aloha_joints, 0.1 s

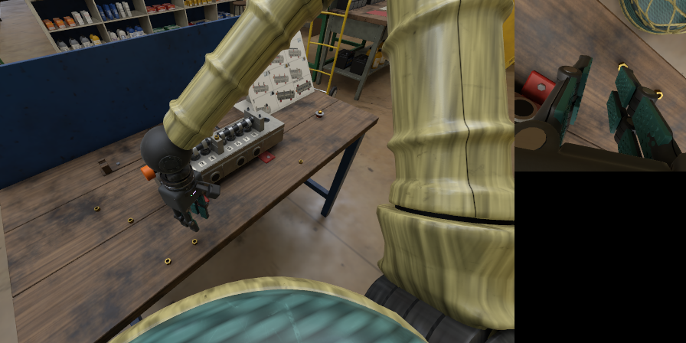R joints 137 19 50 135 -66 -48 50, 463 5 82, 1 0 -100, -65 76 -1, 30. Torso joints 583. Base. Camera 124 -31 571, 63 -26 -73, -38 -92 0
[2.395, 0.326, 0.878, 2.352, -1.145, -0.838, 0.876, 0.27, 0.583, 0.000, 0.000, 0.000]

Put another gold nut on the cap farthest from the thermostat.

[2.343, 0.289, 0.905, 2.382, -1.225, -0.817, 0.752, 0.27, 0.582, 0.000, 0.000, 0.000]
